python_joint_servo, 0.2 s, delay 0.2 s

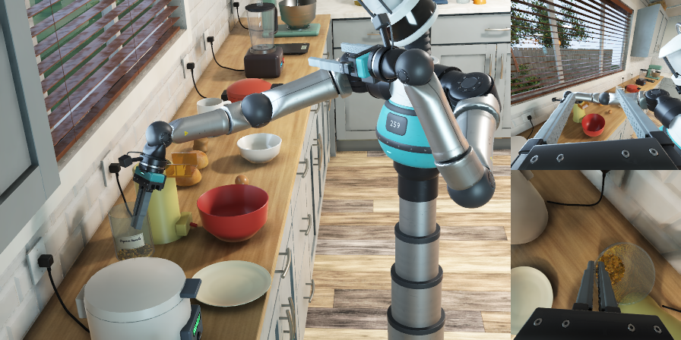R joints 67 32 -43 37 -125 68 -4, 635 -347 139, 44 4 -90, 0 -100 -4, 7. L joints 64 37 -8 109 -57 76 -8, 333 56 576, 0 -100 -7, -99 -1 11, 80. Torso joints 394. Camera 1337 1194 1011, -52 -75 -41, -80 60 -7
right.servo_j([1.178, 0.553, -0.751, 0.652, -2.176, 1.183, -0.066])
right.gripper.move(0.007)
left.servo_j([1.122, 0.651, -0.148, 1.909, -0.995, 1.321, -0.146])
left.gripper.move(0.080)
torso.move(0.394)

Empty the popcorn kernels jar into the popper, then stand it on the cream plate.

right.servo_j([1.235, 0.582, -0.689, 0.644, -2.114, 1.251, 0.050])
right.gripper.move(0.000)
left.servo_j([1.121, 0.651, -0.147, 1.910, -0.995, 1.321, -0.145])
